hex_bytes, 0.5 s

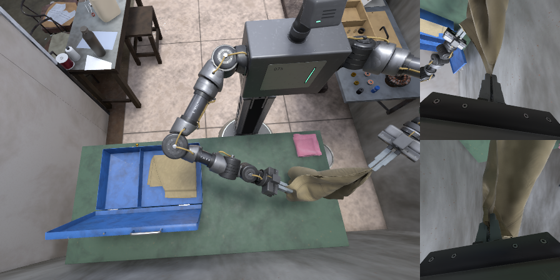R 313 940 105, 89 33 -30, 22 27 94, 3. L 487 655 143, -59 56 -58, 52 -29 -80, 2. Base. Camera 1333, -3 94 34, 100 3 0

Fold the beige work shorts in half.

8706A74FB707A0B587FFF8AF8418E19A07D0BDBFF8800800800
